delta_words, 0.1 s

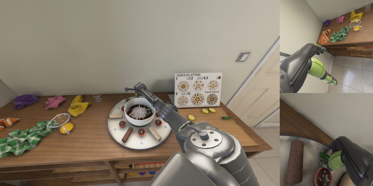R -23 588 690, 0 100 0, -5 0 100, 15, tips 15 25 125, 15 69 126, 7 42 70, -10 41 60, -22 40 55. L -510 146 -162, 0 100 0, 64 0 -77, 96, tips 15 12 123, 21 -106 124, 4 -106 125, -13 -107 122, -28 -104 102. Base. Head -40 37. Camera 614, 0 60 80, 100 0 0

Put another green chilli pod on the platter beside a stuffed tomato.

R up 9 close 1t500499500i500500500m500501504r500500502l500500501 L right 0 tipaway 0 B500500500
